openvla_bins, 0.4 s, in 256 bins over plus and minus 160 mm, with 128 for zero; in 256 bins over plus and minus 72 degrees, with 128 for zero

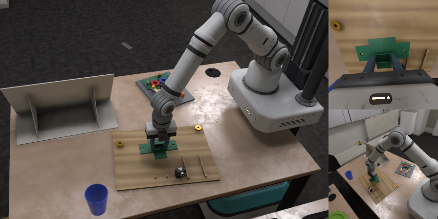R -20 144 1313, -7 74 67, 97 -10 21, 42. Base. Camera 1076, 6 -74 -67

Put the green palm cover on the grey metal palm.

128 67 180 128 123 123 76 128 128 128
